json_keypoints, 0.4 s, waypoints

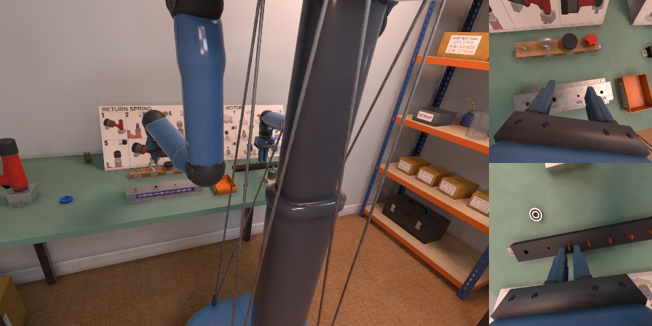R 571 -213 41, 0 1 -100, -3 100 1, 15. L 440 280 141, 48 -13 -87, -26 -96 0, 58. Base. Camera -538 319 603, 84 -33 -43, -33 -94 8
{"right": {"points": [571.8, -214.0, 160.8, 572.0, -230.8, 40.7, 570.9, -195.9, 40.9]}, "left": {"points": [381.9, 296.2, 244.6, 429.4, 242.4, 140.7, 450.1, 317.9, 140.7]}, "base": [0.0, 0.0, 0.000]}

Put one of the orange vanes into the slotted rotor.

{"right": {"points": [571.9, -214.0, 160.5, 571.9, -223.3, 40.4, 571.3, -203.3, 40.5]}, "left": {"points": [381.8, 296.2, 244.7, 429.3, 242.4, 140.8, 450.0, 317.9, 140.7]}}
